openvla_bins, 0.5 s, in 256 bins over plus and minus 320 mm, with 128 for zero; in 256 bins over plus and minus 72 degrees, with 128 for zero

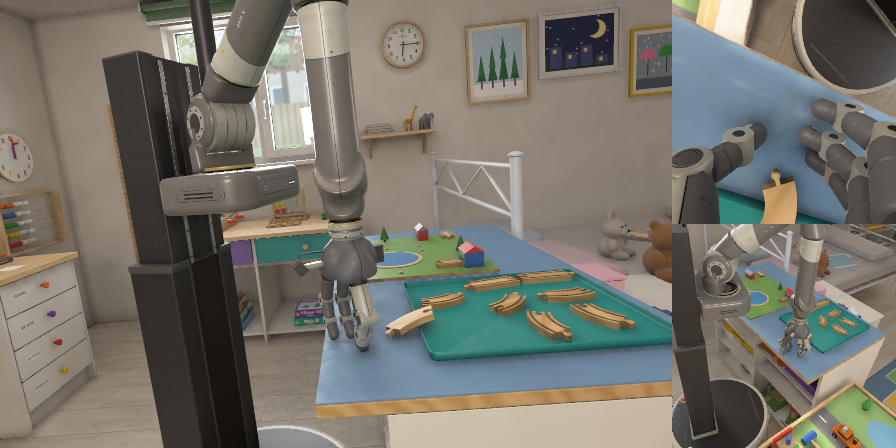R 35 194 735, 10 98 17, -33 -13 94, 32, tips 0 -30 176, 30 36 178, 0 26 178, -30 35 178. Base. Camera 1121, -10 -98 -17

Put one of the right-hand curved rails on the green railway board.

128 128 128 128 128 128 84 128 125 128 128 128 128 128 132 128 128 128 128 128 128 128
